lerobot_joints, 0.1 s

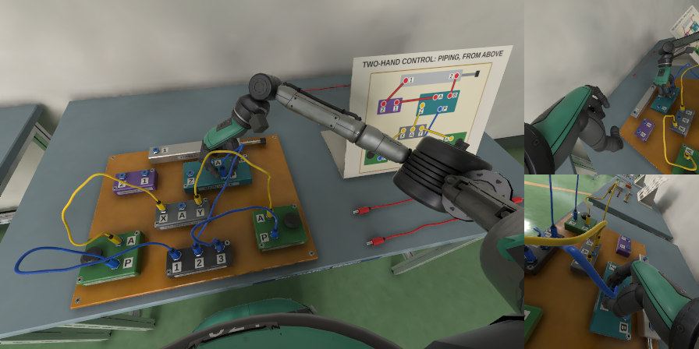R joints 58 27 -60 84 88 -73 -33, 460 4 869, -24 3 -97, 15 99 0, 21, tips 16 29 124, 24 62 125, 6 69 125, -10 40 59, -22 40 52. L joints 95 99 -72 117 120 -57 -14, 428 317 1134, 12 -28 -95, -82 51 -26, 25, tips 17 -19 107, 16 -74 107, 6 -44 74, -10 -40 66, -21 -39 60. Torso joints 271. Base. Head -11 49. Camera 117 -15 1315, 57 -13 -81, -20 -98 2
{"right_j1.pos": 58.2, "right_j2.pos": 26.6, "right_j3.pos": -60.1, "right_j4.pos": 83.9, "right_j5.pos": 87.8, "right_j6.pos": -72.7, "right_j7.pos": -33.4, "right_grip.pos": 22, "right_thumb_x.pos": 16.4, "right_thumb_y.pos": 29.1, "right_thumb_z.pos": 124.0, "right_index_x.pos": 24.3, "right_index_y.pos": 61.7, "right_index_z.pos": 124.8, "right_middle_x.pos": 5.7, "right_middle_y.pos": 69.3, "right_middle_z.pos": 124.7, "right_ring_x.pos": -9.5, "right_ring_y.pos": 40.3, "right_ring_z.pos": 58.8, "right_little_x.pos": -21.8, "right_little_y.pos": 40.2, "right_little_z.pos": 52.3, "left_j1.pos": 95.1, "left_j2.pos": 99.1, "left_j3.pos": -72.3, "left_j4.pos": 117.3, "left_j5.pos": 119.7, "left_j6.pos": -56.6, "left_j7.pos": -13.9, "left_grip.pos": 26, "left_thumb_x.pos": 16.5, "left_thumb_y.pos": -19.3, "left_thumb_z.pos": 106.6, "left_index_x.pos": 16.4, "left_index_y.pos": -73.9, "left_index_z.pos": 107.2, "left_middle_x.pos": 6.0, "left_middle_y.pos": -43.9, "left_middle_z.pos": 74.3, "left_ring_x.pos": -10.0, "left_ring_y.pos": -40.0, "left_ring_z.pos": 65.8, "left_little_x.pos": -21.4, "left_little_y.pos": -39.4, "left_little_z.pos": 59.7, "t1.pos": 271.0, "forward.pos": 0.0, "left.pos": 0.0, "turn_left.pos": 0.0, "pan.pos": -11.4, "tilt.pos": 48.8}

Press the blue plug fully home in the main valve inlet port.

{"right_j1.pos": 58.2, "right_j2.pos": 26.6, "right_j3.pos": -60.1, "right_j4.pos": 84.0, "right_j5.pos": 87.8, "right_j6.pos": -72.7, "right_j7.pos": -33.3, "right_grip.pos": 33, "right_thumb_x.pos": 15.4, "right_thumb_y.pos": 25.1, "right_thumb_z.pos": 124.0, "right_index_x.pos": 23.3, "right_index_y.pos": 71.7, "right_index_z.pos": 124.8, "right_middle_x.pos": 6.7, "right_middle_y.pos": 70.3, "right_middle_z.pos": 124.7, "right_ring_x.pos": -9.7, "right_ring_y.pos": 40.3, "right_ring_z.pos": 62.6, "right_little_x.pos": -21.8, "right_little_y.pos": 39.2, "right_little_z.pos": 55.3, "left_j1.pos": 95.1, "left_j2.pos": 99.1, "left_j3.pos": -72.3, "left_j4.pos": 117.3, "left_j5.pos": 119.7, "left_j6.pos": -56.6, "left_j7.pos": -13.9, "left_grip.pos": 26, "left_thumb_x.pos": 16.3, "left_thumb_y.pos": -19.6, "left_thumb_z.pos": 106.9, "left_index_x.pos": 16.4, "left_index_y.pos": -74.4, "left_index_z.pos": 107.6, "left_middle_x.pos": 6.1, "left_middle_y.pos": -43.9, "left_middle_z.pos": 74.3, "left_ring_x.pos": -10.0, "left_ring_y.pos": -40.0, "left_ring_z.pos": 65.8, "left_little_x.pos": -21.0, "left_little_y.pos": -39.4, "left_little_z.pos": 59.5, "t1.pos": 271.0, "forward.pos": 0.0, "left.pos": 0.0, "turn_left.pos": 0.0, "pan.pos": -11.3, "tilt.pos": 48.8}
